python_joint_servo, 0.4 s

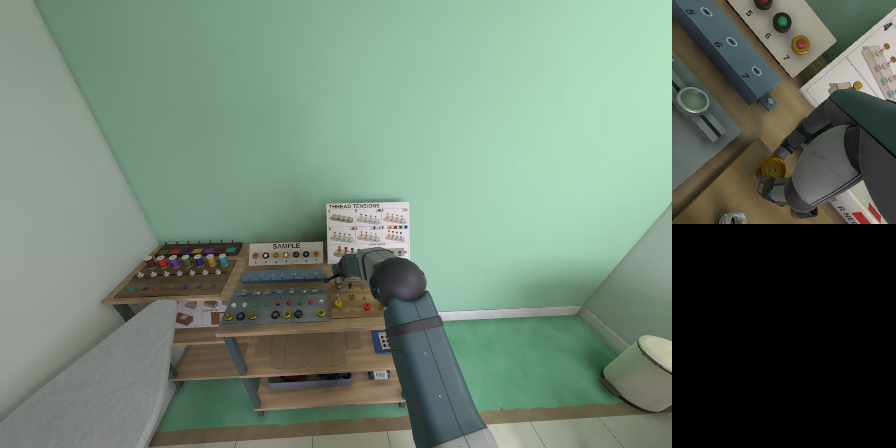R joints -18 52 79 12 0, 715 229 36, -1 0 -100, 95 31 -1, 11, tips 15 27 124, 16 62 126, 7 44 69. Torso joints 610. Camera 29 180 764, 85 7 -52, 8 -100 0
arm.servo_j([-0.314, 0.911, 1.385, 0.206, 0.000])
arm.gripper.move(0.011)
arm.move_thumb(0.015, 0.027, 0.124)
arm.move_index(0.016, 0.062, 0.126)
arm.move_middle(0.007, 0.044, 0.069)
torso.move(0.610)

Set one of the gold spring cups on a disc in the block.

arm.servo_j([-0.264, 0.933, 1.207, 0.361, -0.001])
arm.gripper.move(0.000)
arm.move_thumb(0.016, 0.035, 0.122)
arm.move_index(0.017, 0.052, 0.123)
arm.move_middle(0.007, 0.044, 0.065)
